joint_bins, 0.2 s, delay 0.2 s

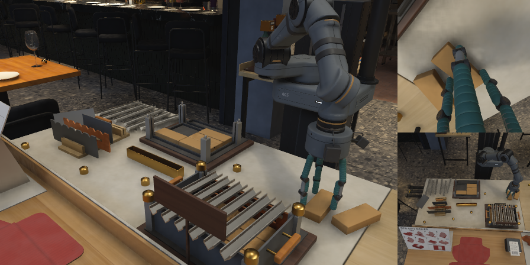R joints 27 -78 50 89 -13 47 38, 469 253 30, 1 0 -100, 1 -100 0, 68. Torso joints 722. Base. Camera 1213 502 544, -68 -60 -41, -67 75 0

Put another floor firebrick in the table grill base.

131 127 118 133 126 134 130 120 128 128 128 128
